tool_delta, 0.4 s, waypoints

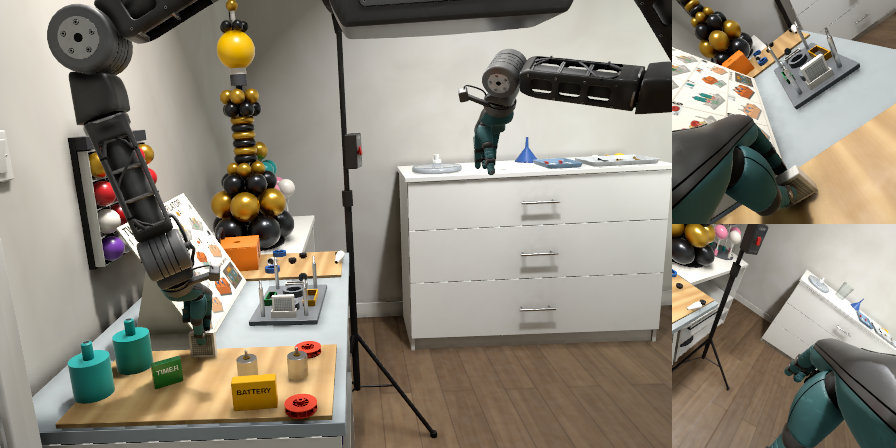R 327 152 1186, 0 100 0, 7 0 100, 96, tips 15 -12 123, 21 106 124, 4 106 125, -13 107 122. L -283 425 957, 0 100 -1, -3 -1 -100, 0, tips 15 -38 124, 16 -59 125, 7 -44 69, -10 -40 60. Base. Camera 476, -1 22 98, 100 6 0

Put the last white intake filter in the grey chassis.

R500500500 L531451455499498500500t502485494i502516494m500500496r500499497 B500500500
